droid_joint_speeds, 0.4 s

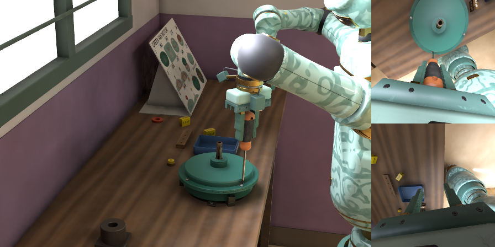R joints 117 75 -91 132 -119 120 -83, 380 -311 191, 0 0 -100, -99 -17 0, 52. L joints 136 32 -110 127 137 -88 70, 385 111 197, 2 1 -100, -69 -73 -3, 31. Torso joints 234. Base. Camera 242 1558 801, 19 -91 -37, -98 -21 1

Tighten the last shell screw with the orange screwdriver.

[0.00, 0.00, 0.00, 0.00, 0.00, 0.00, 0.00, 0.52, -0.14, 0.03, 0.16, 0.02, 0.01, -0.17, -0.69, 0.79, 0.000, 0.000, 0.000, 0.000]
